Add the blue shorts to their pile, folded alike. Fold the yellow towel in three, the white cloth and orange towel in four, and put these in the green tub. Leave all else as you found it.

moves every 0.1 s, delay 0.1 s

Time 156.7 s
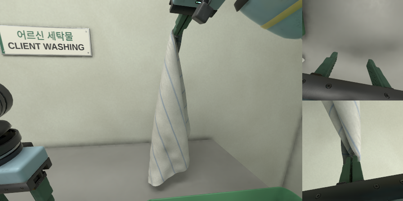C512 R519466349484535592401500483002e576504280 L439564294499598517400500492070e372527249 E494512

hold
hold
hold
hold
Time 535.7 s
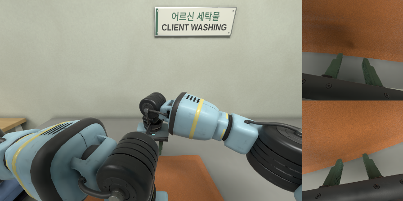C520 R497592342500600507400500500047e557544292 L494592279500600500600500497046e419546292 E500520

R490503507501496500500 L507503500500495500500
hold
hold
hold
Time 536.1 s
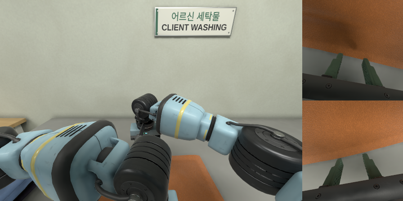C520 R493593344500600508400500495047e553545292 L497593279500600500600500504046e421546292 E500520

hold
hold
L499499500
hold
hold
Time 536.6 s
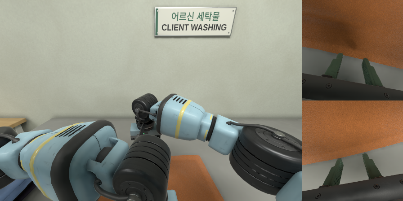C520 R493593344500600508400500495047e554545292 L497593279500600500600500504046e420546292 E500520

hold
E500509
E500533
E500564
E500592
E500603
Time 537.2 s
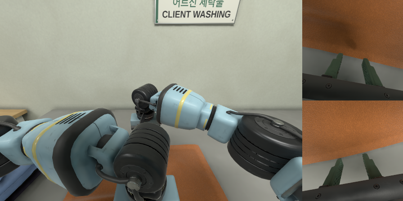C532 R493588345499600508400500495047e554540293 L497588280500600500600500504046e420541293 E500532

E500593
E500564
hold
hold
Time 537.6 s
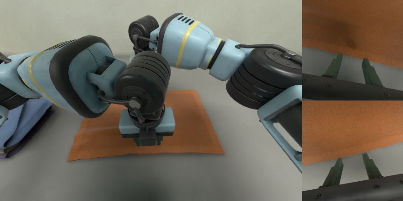C550 R493581348499600508400500494047e553533296 L497581283500600500600500504046e420534295 E500550

hold
hold
hold
hold
R500510500 L500511501
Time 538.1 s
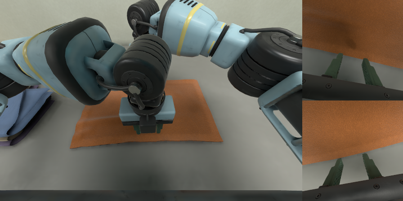C552 R493581349499600508400500494047e553532296 L497581284500600500600500504046e420533296 E500552

R499520500 L500521501500499500500
R499525500499500500500 L499525502
R499522500499500500500 L499522502500499499500
R500513500499500500500 L499514500e499505499
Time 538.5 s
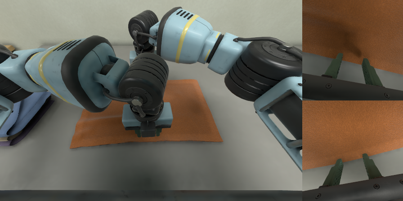C552 R493590349499600507400500494047e553537297 L496590284500600500600500505046e419539296 E500552

L500505500
R500500500
hold
L500500500
